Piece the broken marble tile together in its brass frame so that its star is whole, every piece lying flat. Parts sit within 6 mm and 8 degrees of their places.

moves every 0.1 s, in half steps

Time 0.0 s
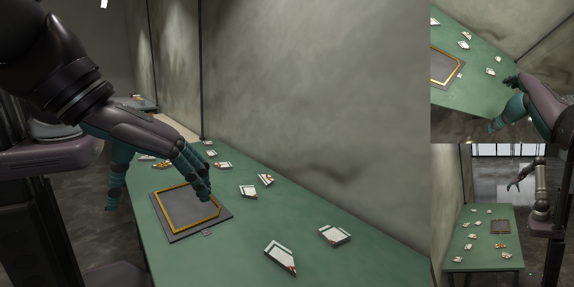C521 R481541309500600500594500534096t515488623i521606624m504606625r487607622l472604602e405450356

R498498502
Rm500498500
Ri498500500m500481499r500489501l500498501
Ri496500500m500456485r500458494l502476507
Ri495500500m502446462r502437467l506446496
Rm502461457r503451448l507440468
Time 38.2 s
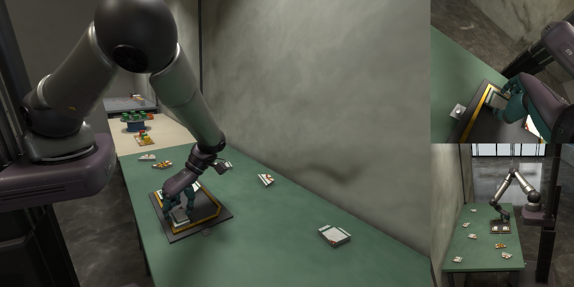C521 R475598365497600497412497452025t515519625i515574625m506545563r490542556l478541551e476489323

R496500499
hold
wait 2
Rt501512498i501489498
Rt500501500i500500501
Rt500498500i500502500
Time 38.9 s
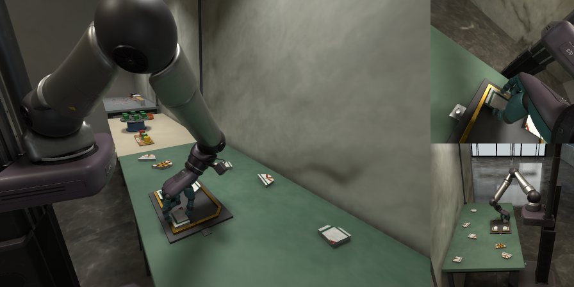C521 R475598365498600497412497452027t515518625i515574626m506545563r490542556l478541551e476489323

R498498498t500497500i500504500
hold
Ri500501500
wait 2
R498498500m500499504r500500503l500500502
Ri500501500m500498507r500499504l500499503
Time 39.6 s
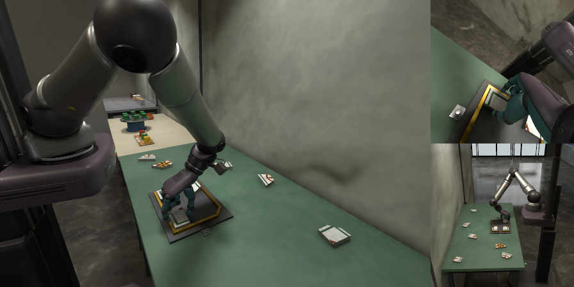C521 R474598365497600497412496452031t515515625i515577626m506545564r490542557l478541551e476489323

R498492500t500501500m500498507r500497504l501498506
R498482500m500500506r500499505l500499504
R506470499500498500500t500496500i500504500m500500505r500500504l500500503
R520460497500492500500i500504500r500501503l500500502
R548462495500480500500r500500502
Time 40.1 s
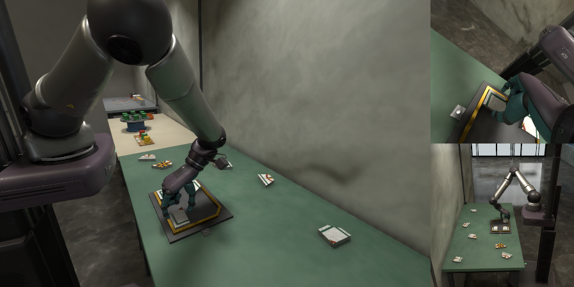C521 R476594365497600497413496450034t515513625i515581626m506543574r490541564l478540557e474486323

R579472491500468500500r500500502l500500501
R605486489500456500500l501500501
R617494487500452500500r500500501
R623498486500448500500
R623498486500448498500
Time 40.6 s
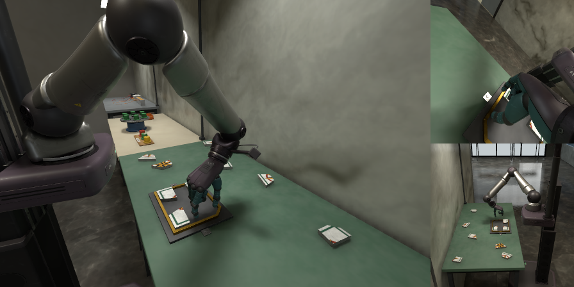C521 R497590363498600497432496427036t515511625i515581625m506543574r490541566l479540559e478486328

R625500486500448498500e524524527
R625500486502448498500
R625500486502448498500
R625498486500448498500
R626498488500448498500
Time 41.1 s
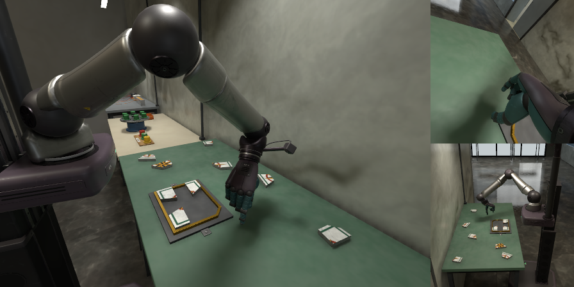C521 R525590360499600498465498407036t515511625i515581625m506543574r490541566l479540559e483491334

R625498486500448498500
R625500486502448498500
R625500486502446498500
R627500486500446498500
R627500486500446498500
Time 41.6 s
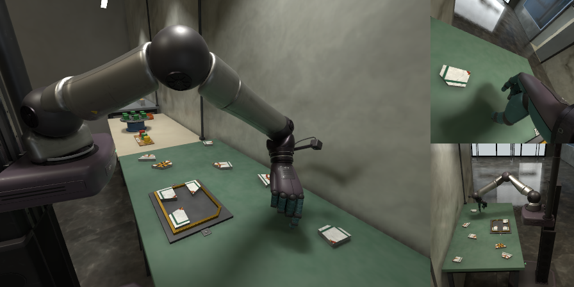C521 R552590357499600498503498400036t515511625i515581625m506543574r490541566l479540559e487497339

R625502486500448498500
R621508486502450498500
R605516489502456498500
R581522490500466498500
R552520495500476498500
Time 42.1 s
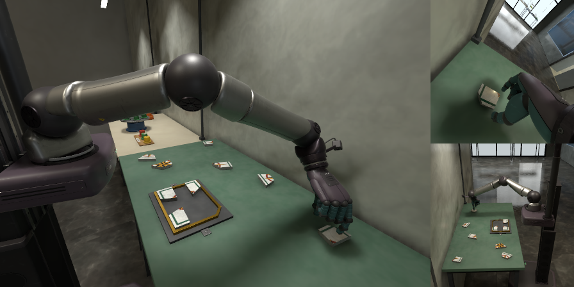C521 R577593354500600499536499407036t515511625i515581625m506543574r490541566l479540559e490506344

hold
R508504499
hold
hold
hold
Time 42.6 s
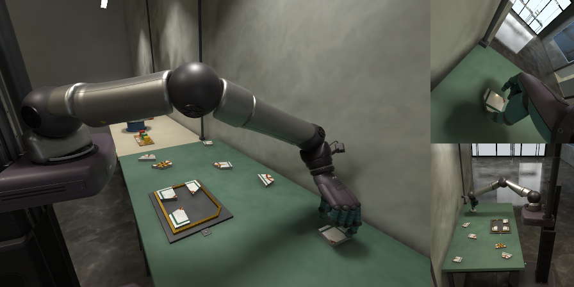C521 R581594353500600499541499409036t515511625i515581625m506543574r490541566l479540559e491509345

R498508500
R498518500
R500530500
R500532500
R498528500
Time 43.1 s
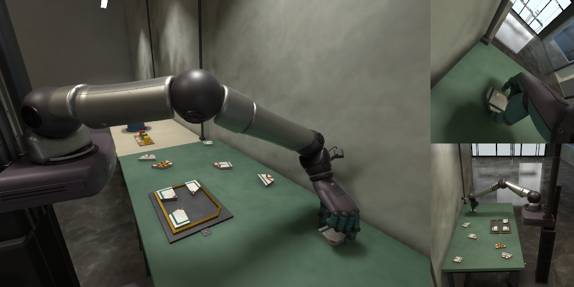C521 R581600353500600499541499409036t515511625i515581625m506543574r490541566l479540559e492512346

R496520501t500504500i500495500
hold
Rt500504500i500495500
R498500500t500504500
Rt500504499i501495499
Rt501512498i502487498m500500498r500500498l500500498
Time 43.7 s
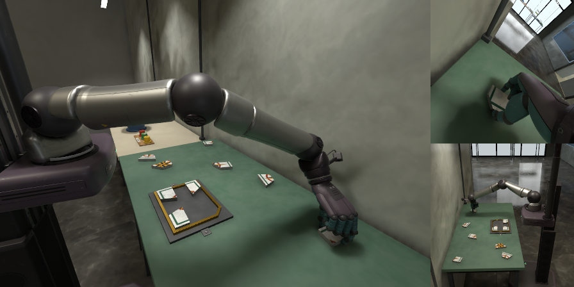C521 R581601353500600499541499409030t515515624i515577625m506543574r490541566l479540559e492513346

Rt501520496i502479495m500500497r500500497
R498498500t501521496m500500497r500500497l500500497
R498496500t501522496i502478495m500500497r500500497
R498490500m500500497r500500497l501501498
R496482501m500500497r500500497l501501498
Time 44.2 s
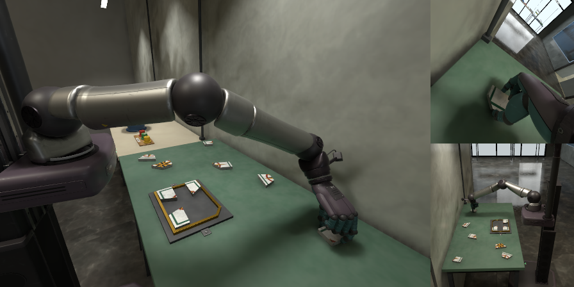C521 R581601354500600499541499409029t515516624i514575625m506543569r490540561l479540555e492513346

R482470505500508498500m500500497r500500497l500501498
R463458509500518498500
R432454520500534500500m500500497r500501497l500500498
R403460528500548500500
R382470533500558502500
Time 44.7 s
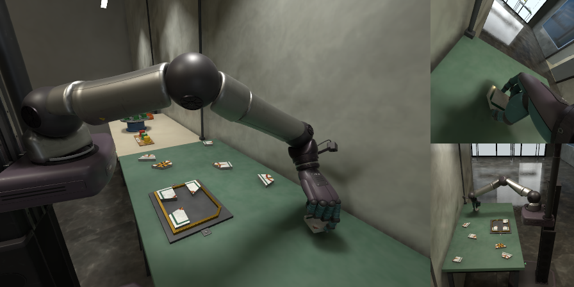C521 R571594357501600499526499403029t515516624i514575625m506543565r490541557l479541552e490505345

R372478535500562502500m500501498r499501499l500501499e491466491
R370486535500564502500e492478489
R368492537500566502500
R368498537500566502500
R368498537500566502500
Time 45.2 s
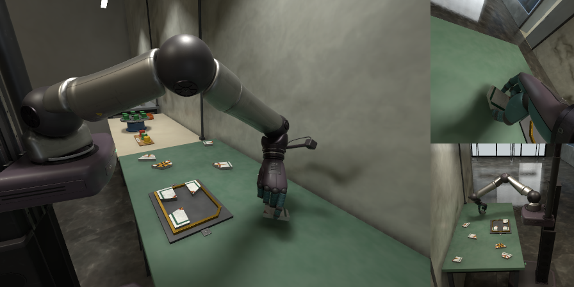C521 R541592365500600499474499403029t515516624i514575625m506544563r490542556l478542551e488499342

R368498537498566502500
R368498537500566502500
R368500537500566502500
R370500535500568502500
R372504537500566502500
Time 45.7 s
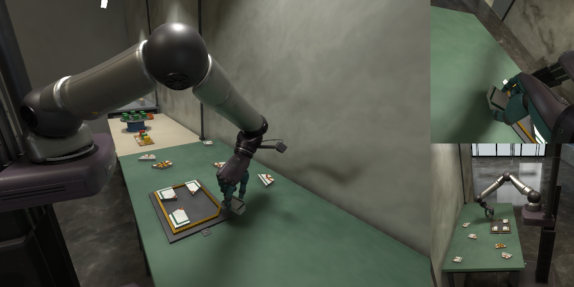C521 R513592373500600499431499427029t515516624i514575625m506544563r490542556l478542551e485495337

R378512536500562502500
R399518529502550502500
R428522520502536502500
R459516512502522502500
hold
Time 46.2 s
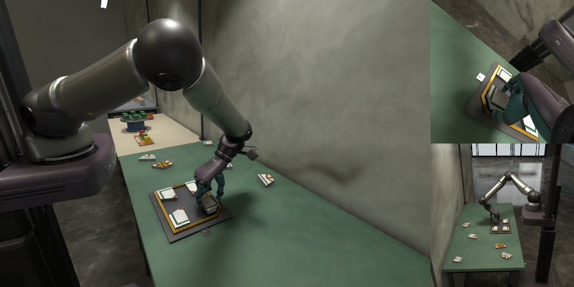C521 R496595378499600499413499451029t515516624i514575625m506544563r490542556l478542551e483495332

hold
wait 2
R498500500
R496504501
R496508501
R496510499
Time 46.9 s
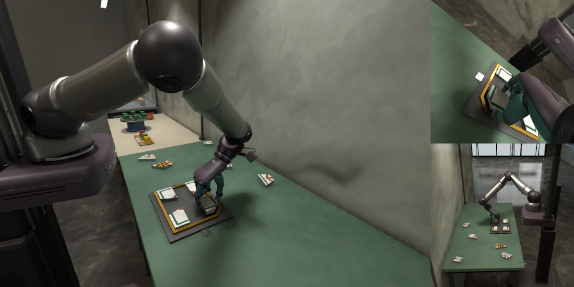C521 R496596379499600500412499452029t515516624i514575625m506544563r490542556l478542551e484496332

R498510498
R502508498
R504506497
hold
R502502500
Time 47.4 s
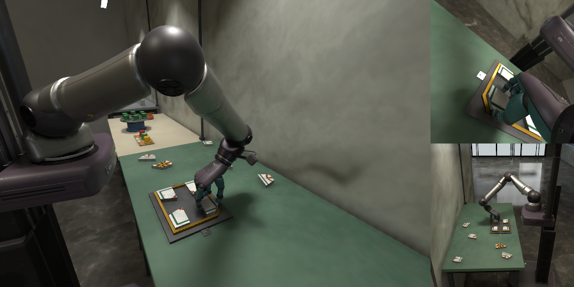C521 R496598378499600500412499452029t515516624i514575625m506544563r490542556l478542551e484497332

R500500500
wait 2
Rt501511499i502489499
Rt501500500i500499500
Rt500498500i500502500
Rt500497500i500502500
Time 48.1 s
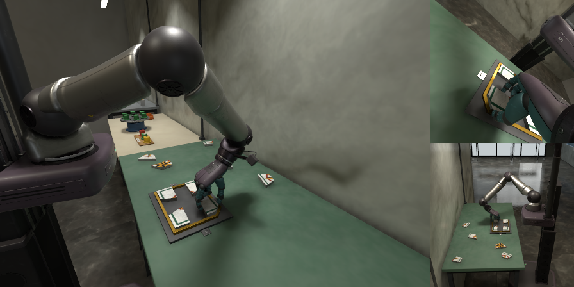C521 R497598378499600500412499452031t515514624i515576625m506544563r490542556l478542551e484497333

Ri500502500
hold
Rt500501500m500499505r500500503l500499503
R498496500t500501500i500501500m500499507r500499504
R498490500m500500508r501497504e499502496
R498482500m500500506r500499506l501498503
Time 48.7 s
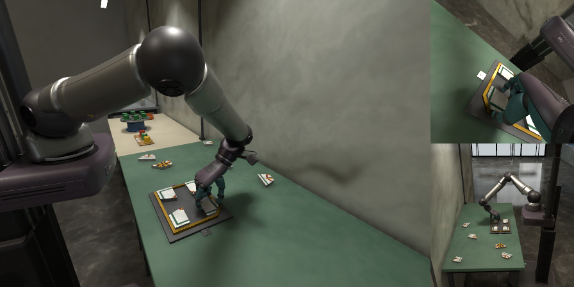C521 R497598379499600500413499452033t515513624i515579625m506543570r490540560l478541554e484497332

R497472507500496500500t500495500i500506500l501498503
R495462523500488500500m500500502l501499503
R496462553500472500500r500500502
R495470588500454500500t500499500l500500502
R493484616500438500500
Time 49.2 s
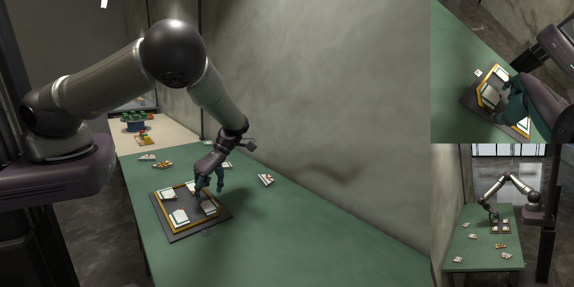C521 R496591386499600500420499440041t515509624i515585625m506543574r490540566l479539558e485494338

R493492632500430500500
R491498637500428498500
R491498637500428498500e518522635
R489498635500426498500e508522636
R491498635500426500500e499524632
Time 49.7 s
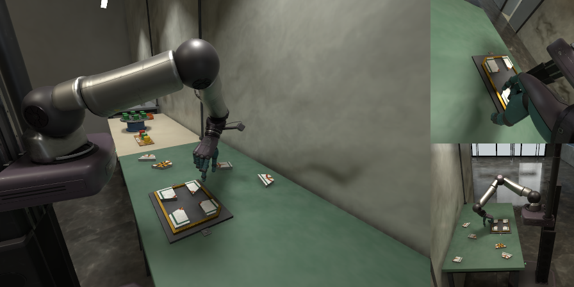C521 R495590415499600499462499407041t515509624i515585625m506543574r490540566l479539559e491498367

R491500635500426500500e483506636
R491500635500428500500e469494638
R491498635500428498500e464496626
R491496635502428498500e462506615
R491498635502426500500
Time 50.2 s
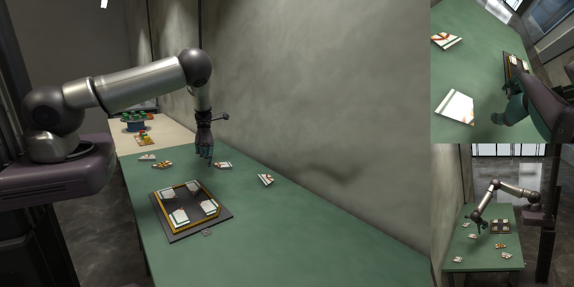C521 R494591442500600498511498401041t515509624i515585625m506543574r490540566l479539559e485499395

R493498634502426500500
R493498634502426500500
R493498632502426498500
R493498632502428498500
R493498632502428498500
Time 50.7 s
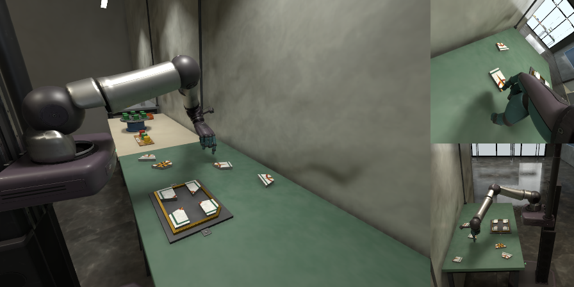C521 R492590472501600498562498422041t515509624i515585625m506543574r490540566l479539559e476502415

R493498634502426500500
R493500634502426500500
R495498634502426500500
R495498632502426498500
R495502632502428500500
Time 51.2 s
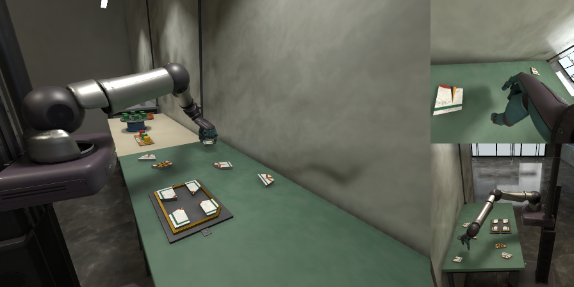C521 R491590502501600499594499466041t515509624i515585625m506543574r490540566l479539559e465507428

R495508630502428500500
R496516612502438500500
R498522585504452499500
R500520553504470499500
hold
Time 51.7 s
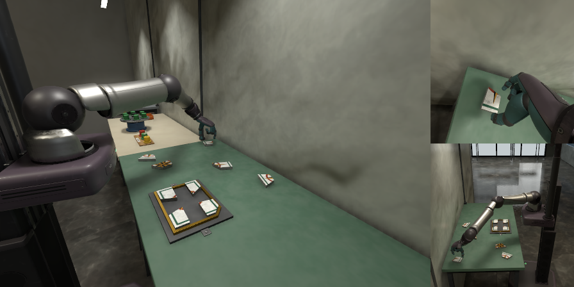C521 R490594528501600499599499513041t515509624i515585625m506543574r490540566l479539559e457517436

hold
hold
hold
R500498498
hold
R499508496
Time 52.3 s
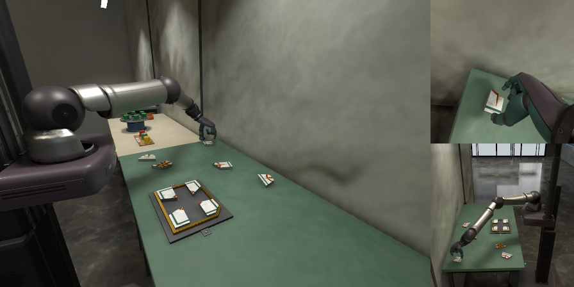C521 R490595529502600500599498515041t515509624i515585625m506543574r490540566l479539559e456517436

R499518496
R499528496
R500530498
R497526496
R497518496
